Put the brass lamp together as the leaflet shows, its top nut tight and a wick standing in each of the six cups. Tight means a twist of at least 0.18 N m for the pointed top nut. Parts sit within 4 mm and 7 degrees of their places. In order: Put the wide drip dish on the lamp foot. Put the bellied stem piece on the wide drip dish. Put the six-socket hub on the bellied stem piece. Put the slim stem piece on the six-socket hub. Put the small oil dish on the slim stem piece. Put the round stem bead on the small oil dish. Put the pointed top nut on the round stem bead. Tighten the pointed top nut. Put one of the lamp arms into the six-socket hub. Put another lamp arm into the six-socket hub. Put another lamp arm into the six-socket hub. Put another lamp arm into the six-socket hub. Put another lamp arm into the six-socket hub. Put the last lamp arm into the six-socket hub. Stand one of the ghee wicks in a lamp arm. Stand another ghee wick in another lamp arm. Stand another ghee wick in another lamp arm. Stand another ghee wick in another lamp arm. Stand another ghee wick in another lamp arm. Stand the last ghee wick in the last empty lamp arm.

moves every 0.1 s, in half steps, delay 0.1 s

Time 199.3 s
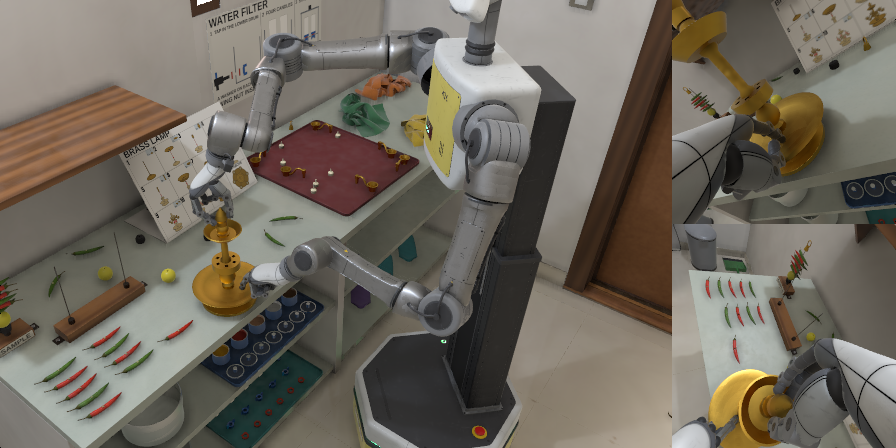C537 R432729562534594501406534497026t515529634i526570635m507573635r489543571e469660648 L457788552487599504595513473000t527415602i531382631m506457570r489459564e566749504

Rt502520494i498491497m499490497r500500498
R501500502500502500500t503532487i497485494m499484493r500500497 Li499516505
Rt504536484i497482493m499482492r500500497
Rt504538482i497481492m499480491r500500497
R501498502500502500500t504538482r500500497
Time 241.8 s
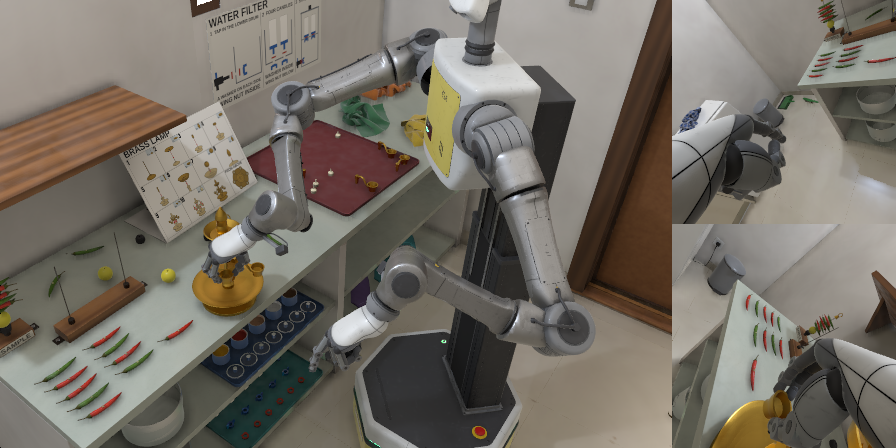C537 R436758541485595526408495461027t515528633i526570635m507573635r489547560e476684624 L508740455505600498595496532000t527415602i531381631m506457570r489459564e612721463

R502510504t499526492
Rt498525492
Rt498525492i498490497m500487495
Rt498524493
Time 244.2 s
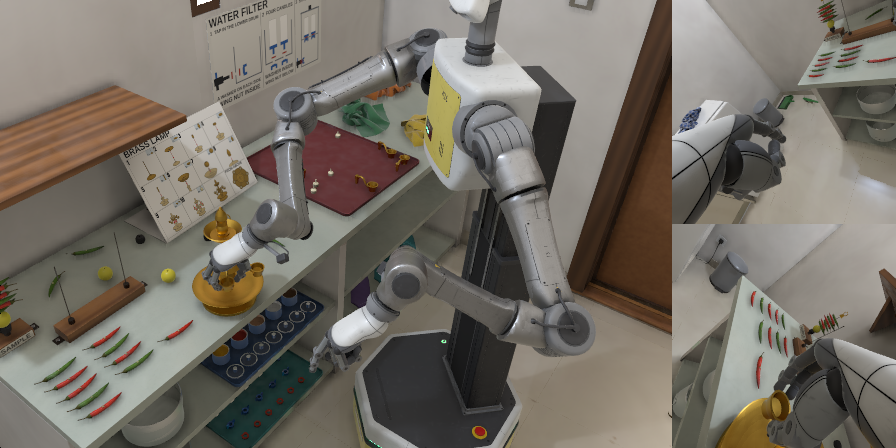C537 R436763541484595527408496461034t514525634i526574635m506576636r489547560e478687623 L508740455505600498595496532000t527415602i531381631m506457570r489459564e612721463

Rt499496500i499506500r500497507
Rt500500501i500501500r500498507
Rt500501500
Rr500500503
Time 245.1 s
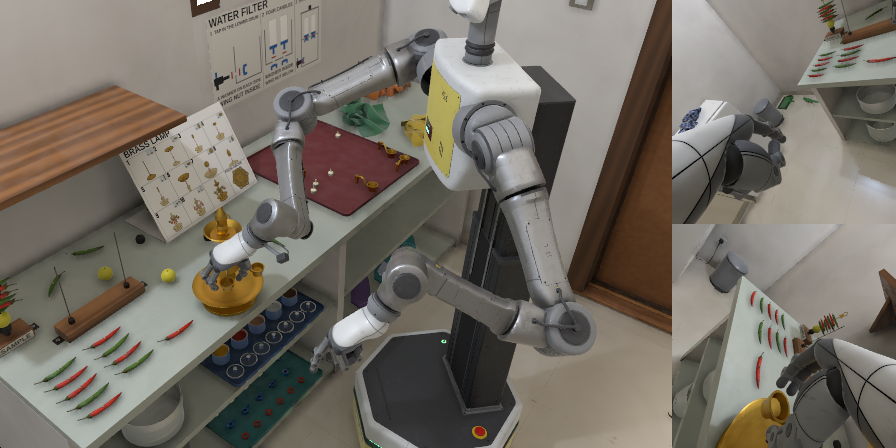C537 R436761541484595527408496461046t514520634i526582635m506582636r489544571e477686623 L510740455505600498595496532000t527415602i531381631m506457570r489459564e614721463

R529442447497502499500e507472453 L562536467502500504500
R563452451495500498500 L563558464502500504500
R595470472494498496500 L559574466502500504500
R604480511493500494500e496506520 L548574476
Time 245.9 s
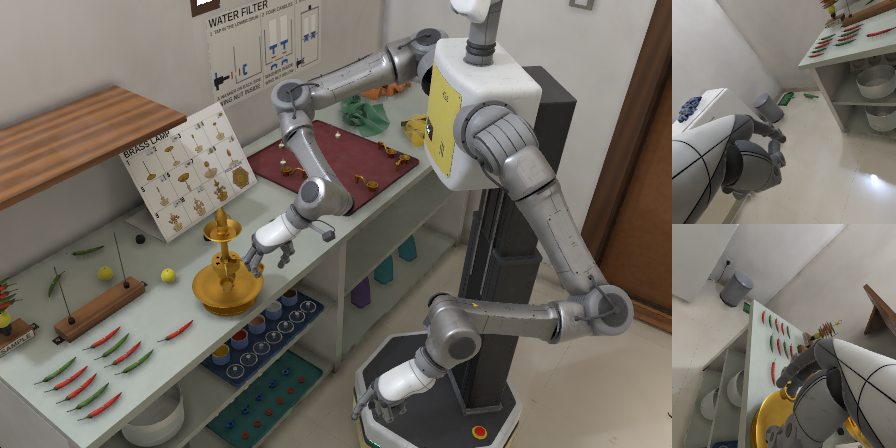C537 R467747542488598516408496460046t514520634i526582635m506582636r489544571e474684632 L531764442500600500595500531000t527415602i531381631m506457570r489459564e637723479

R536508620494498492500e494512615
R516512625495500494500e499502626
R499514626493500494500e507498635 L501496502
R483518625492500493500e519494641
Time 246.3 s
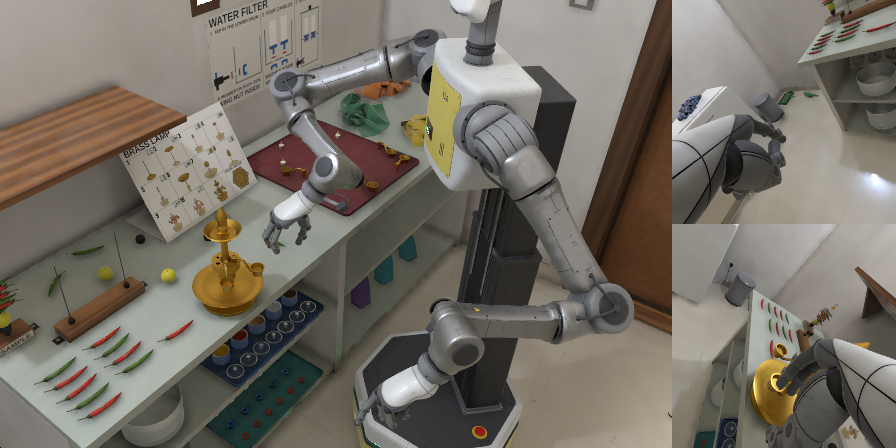C537 R473749567492599511409497459046t514520634i526582635m506582636r489544571e474685660 L531765442500600500595500531000t527415602i531381631m506457570r489459564e637723479

R470522622492500493500e530486641
R460524618493500494500e538480635
R455526613493500494500e544476623
R457528603493500494500
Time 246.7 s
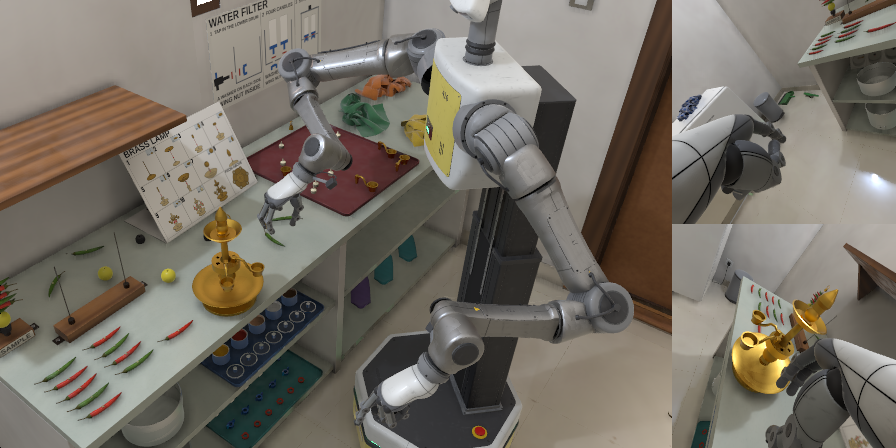C537 R466754589496600505409498459046t514520634i526582635m506582636r489544571e479683683 L531765442500600500595500531000t527415602i531381631m506457570r489459564e637723479

R460524591494500496500
R470520569495500498500
R482512546497500497500
R491504524
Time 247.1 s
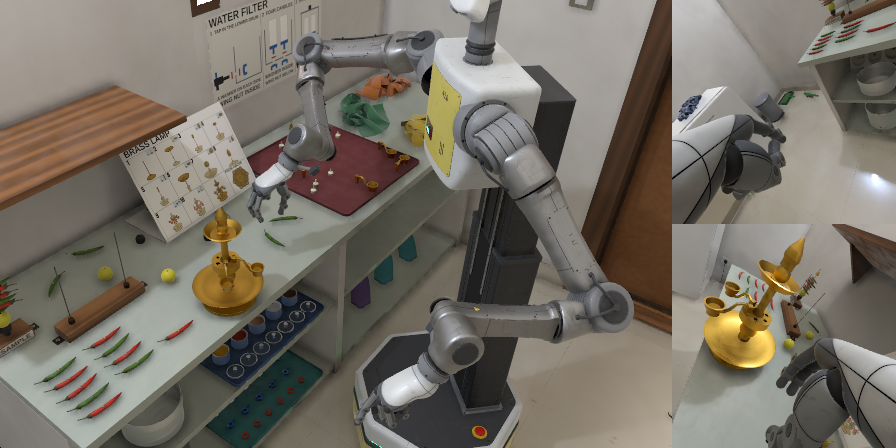C537 R458759608499600501409500459046t514520634i526582635m506582636r489544571e488680702 L531765442500600500595500531000t527415602i531381631m506457570r489459564e637723479

hold
hold
R503500501
hold
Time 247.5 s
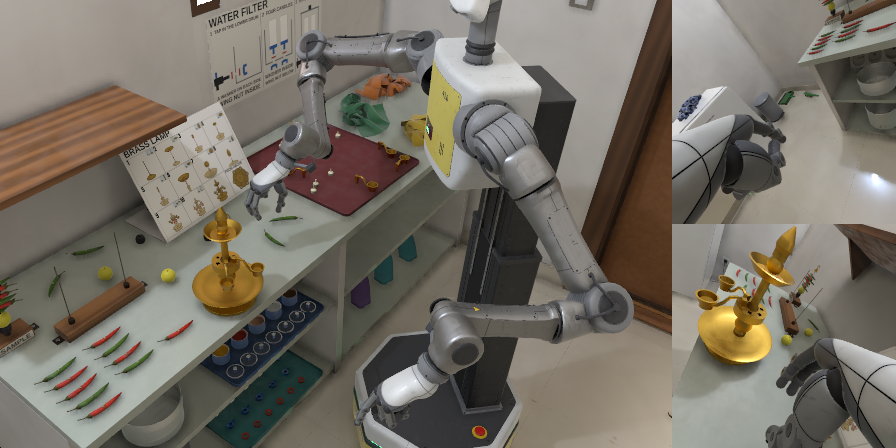C537 R456760611500600500409500459046t514520634i526582635m506582636r489544571e490679705 L531765442500600500595500531000t527415602i531381631m506457570r489459564e637723479

hold
R502498499
R502500499 L502498504
hold
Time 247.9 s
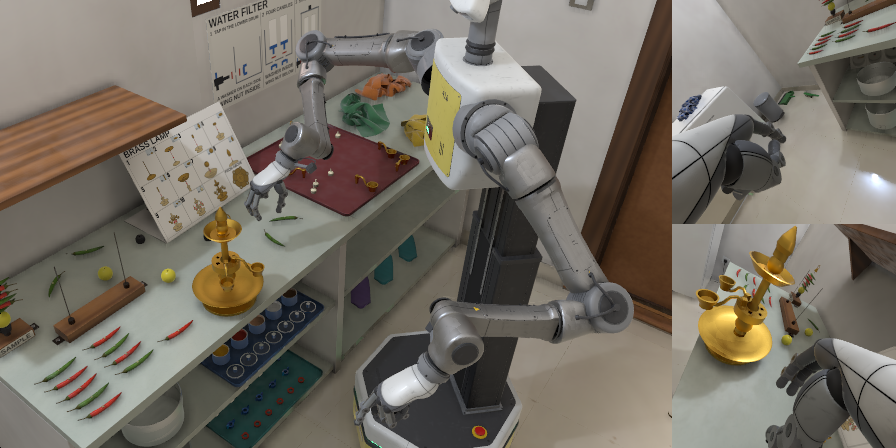C537 R457760611500600500409500459046t514520634i526582635m506582636r489544571e490679705 L531765442500600500595500531000t527415602i531381631m506457570r489459564e637723479

hold
hold
R503494501e497490497 L501492502
R503480501e497478497 L501480502e498486501
R501464502e500466500 L503464501e498470501
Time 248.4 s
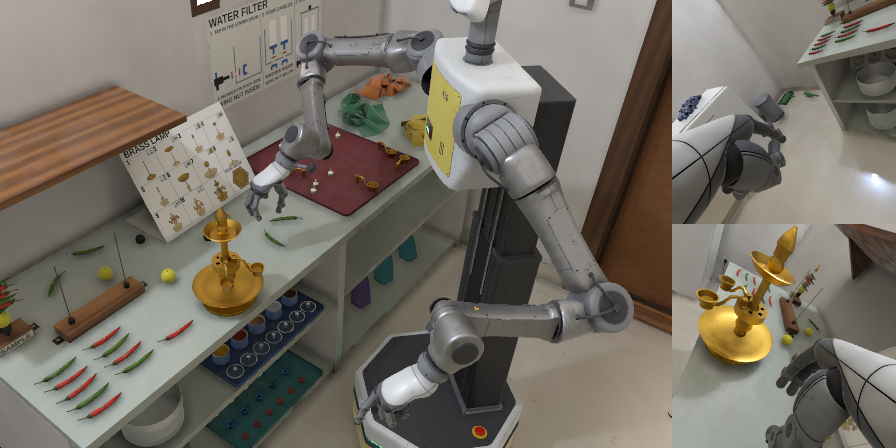C537 R457760611500600500409500459046t514520634i526582635m506582636r489544571e490678704 L531764442500600500595500531000t527415602i531381631m506457570r489459564e637723479

R501452502e500456500 L503452501e499458498
R503446501e498450501 L501446502e498454496
R501448502e498452501 L501448502e498456496
R501456502e500456500 L501456502e499458498
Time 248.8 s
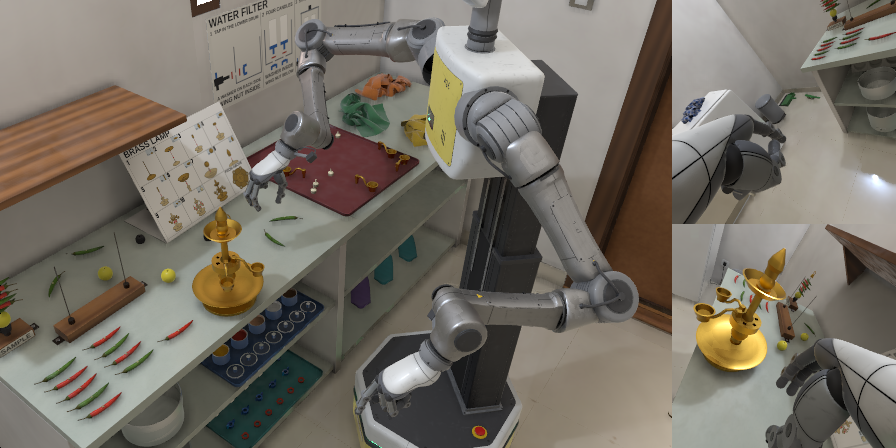C537 R457749611500600500409500459046t514520634i526582635m506582636r489544571e490667705 L531753442500600500595500531000t527415602i531381631m506457570r489459564e637712479

R501466502e499462498 L503464501e499462503
R501478502e501474497 L503478501e498472505
R503492501e499490498
hold
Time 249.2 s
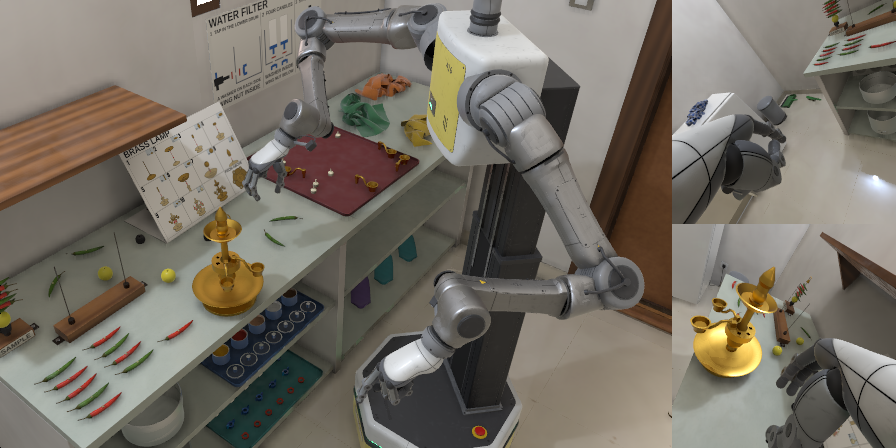C537 R456742611500600500409500459046t514520634i526582635m506582636r489544571e490661704 L531747442500600500595500531000t527415602i531381631m506457570r489459564e637706480

hold
hold
hold
B502503497
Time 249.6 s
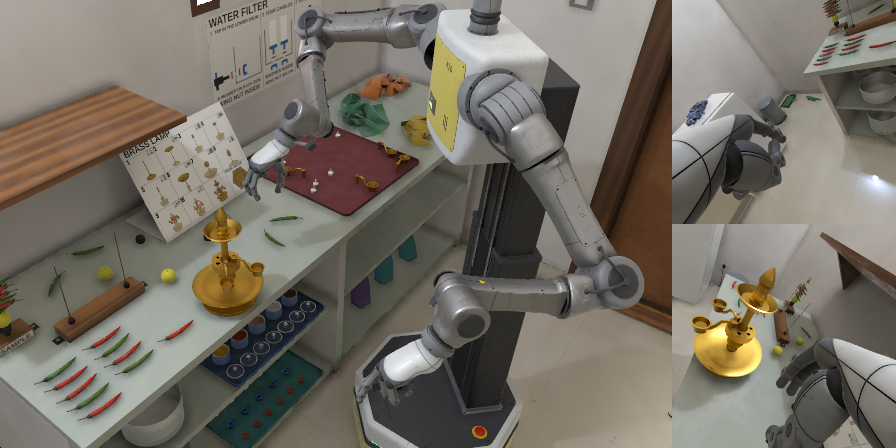C537 R457743611500600500409500459046t514520634i526582635m506582636r489544571e489661704 L531747442500600500595500531000t527415602i531381631m506457570r489459564e637706479

B508511487
B516521473
R497500495500500500500 B524532460
R496500491 B531540450
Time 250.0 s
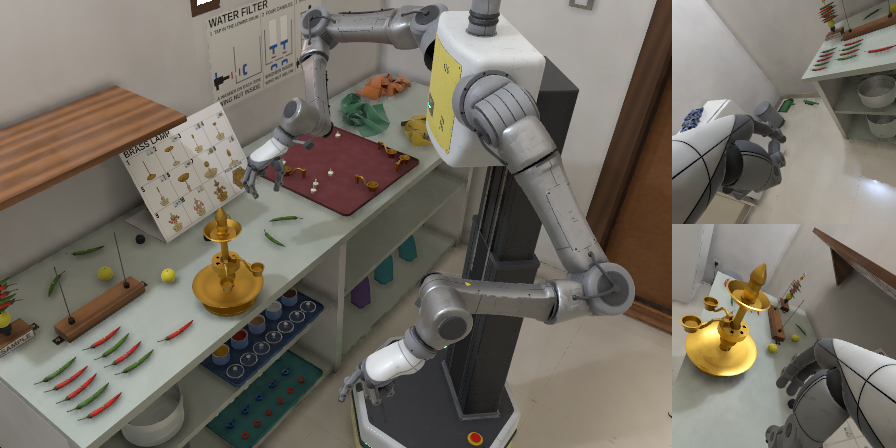C537 R455742613500600500407500464046t514520634i526582635m506582636r489544571e491661703 L519746440500600499597500526000t527415602i531381631m506457570r489459564e629706473

L497504493 B535544444
B536546441
B536545442
R505498506 B533541447
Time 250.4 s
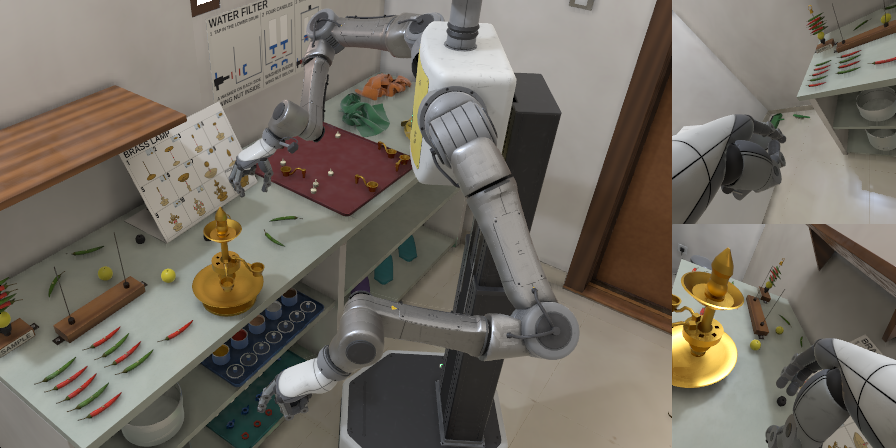C537 R446743614500600500402500481046t514520634i526582635m506582636r489544571e498661699 L479748433500600500600500509000t527415602i531381631m506457570r489459564e596706448

B526534456
B519525468
B511515482
hold
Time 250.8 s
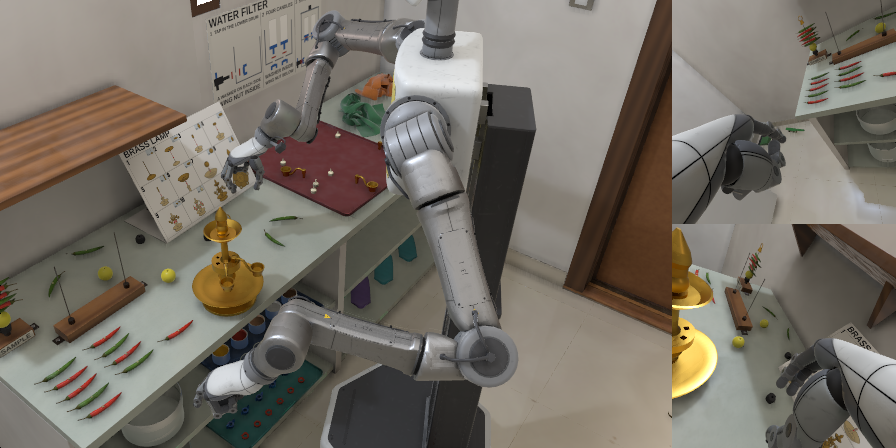C537 R440743617500600500400500493046t514520634i526582635m506582636r489544571e504661695 L452748433501600500600499497000t527415602i531381631m506457570r489459564e567706433

hold
L505496502501500502500
hold
hold
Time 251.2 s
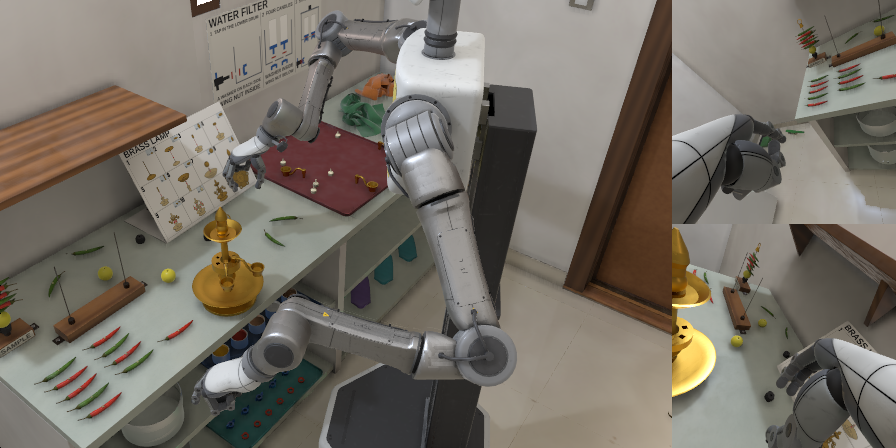C537 R441742618500600500400500493046t514520634i526582635m506582636r489544571e505661694 L453747434500600500600500496000t527415602i531381631m506457570r489459564e565706432

L497500499
hold
hold
hold
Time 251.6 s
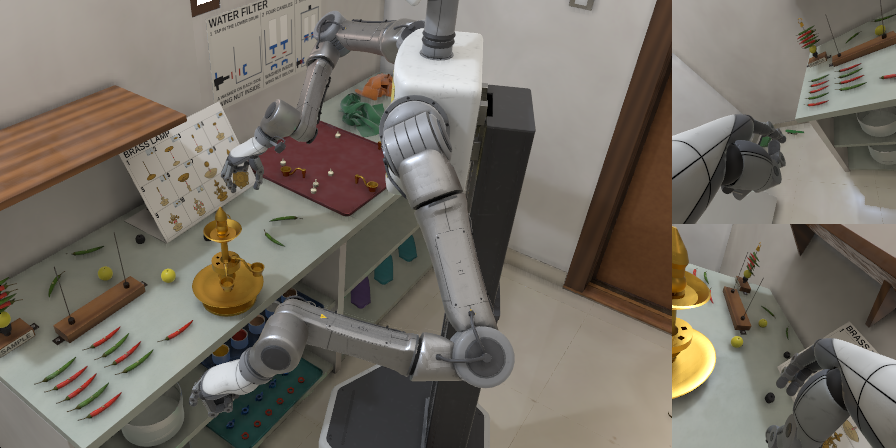C537 R440743618500600500400500493046t514520634i526582635m506582636r489544571e504661694 L452747434500600500600500496000t527415602i531381631m506457570r489459564e564706432

hold
Re507514501
Re522542501
Re536562501
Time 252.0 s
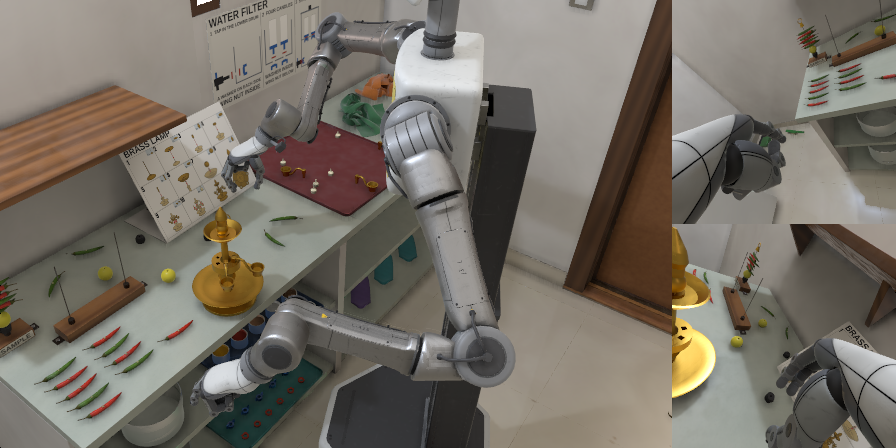C537 R440743618500600500400500493046t514520634i526582635m506582636r489544571e507665694 L452747434500600500600500496000t527415602i531381631m506457570r489459564e564706432

Re542574496
Re542578491
R503500501e542580485
R502500499e543582478
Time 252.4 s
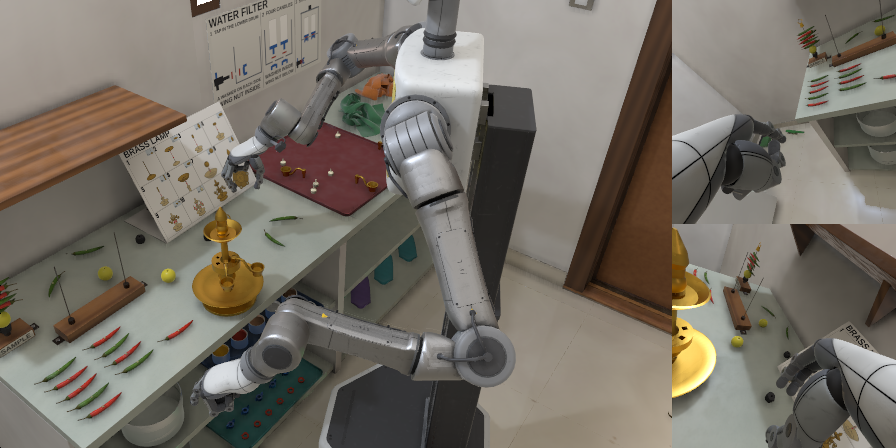C537 R441743618500600500400500493046t514520634i526582635m506582636r489544571e513677694 L452747434500600500600500496000t527415602i531381631m506457570r489459564e564706432

Re542580472
Re537572470
hold
hold
